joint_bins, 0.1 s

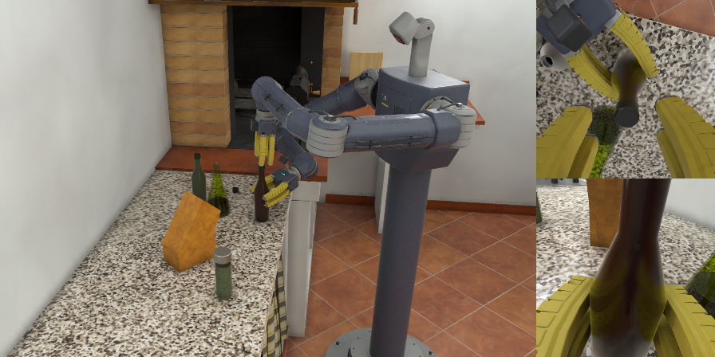R joints 47 43 -87 130 -4 -78 -73, 555 -94 90, 91 35 -24, 36 -93 0, 48. L joints 93 6 -84 94 -127 115 -139, 538 -98 235, 5 -4 -100, 15 99 -3, 52. Camera 1109 1441 932, -32 -85 -42, -93 36 0

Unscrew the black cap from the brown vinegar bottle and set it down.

128 128 128 128 128 128 128 89 128 127 125 125 131 126 115 97
